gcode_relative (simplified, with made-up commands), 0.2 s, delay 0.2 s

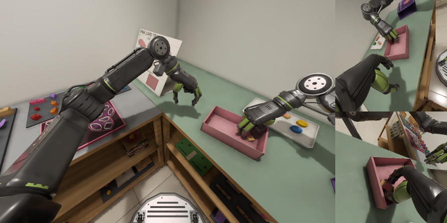R 364 -329 825, 1 0 -100, -12 99 0, 28, tips 15 26 124, 24 69 125, 6 69 125, -10 42 59, -22 40 53. L 472 -77 897, -2 -2 -100, 13 99 -2, 56, tips 15 -11 125, 24 -82 125, 7 -83 125, -10 -40 66, -22 -39 60. Base. Head 0 45. Camera 103 -3 1203, 71 0 -71, 0 -100 0

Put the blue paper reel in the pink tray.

T1 G91 G1 X4.0 Y-27.3 Z21.6 A0.0 B-0.1 C-5.5 S35.8
T1 M100 (thumb) 0.0 -2.4 0.0
T1 M100 (index) 0.0 1.6 0.1
T1 M100 (middle) 0.0 3.1 0.0
T1 M100 (ring) 0.1 0.1 1.0
T1 M100 (little) -0.4 -0.1 1.1
T2 G91 G1 X0.0 Y0.0 Z0.0 A0.0 B0.0 C0.0 S56.1
